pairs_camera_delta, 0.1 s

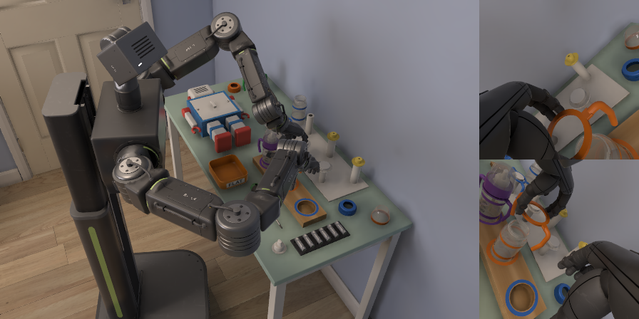R 178 54 1349, 0 74 67, 57 -55 61, 80, tips 13 -7 104, 18 85 105, 3 85 105, -11 86 102, -24 84 88. L 173 -35 1476, 0 74 67, -91 29 -31, 56, tips 13 -6 105, 20 -74 105, 5 -74 105, -8 -36 48, -18 -35 43. Base. Camera 1147, 0 -74 -67

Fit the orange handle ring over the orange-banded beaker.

R: position x=+1 y=+0 z=+0 thumb thumb_x=+0 thumb_y=+0 thumb_z=+0 index index_x=+0 index_y=+0 index_z=+0 ring ring_x=+0 ring_y=+0 ring_z=+0 little little_x=+0 little_y=+0 little_z=+0 | L: position x=-7 y=+29 z=+23 rotation rx=-0.2 ry=-0.4 rz=+0.0 grip=-15 thumb thumb_x=+0 thumb_y=-9 thumb_z=+0 index index_x=-1 index_y=+5 index_z=+0 middle middle_x=+0 middle_y=+4 middle_z=+0 ring ring_x=+0 ring_y=+1 ring_z=+1 little little_x=+0 little_y=+0 little_z=+0 | base forward=+0 left=+0 turn_left=+0.0
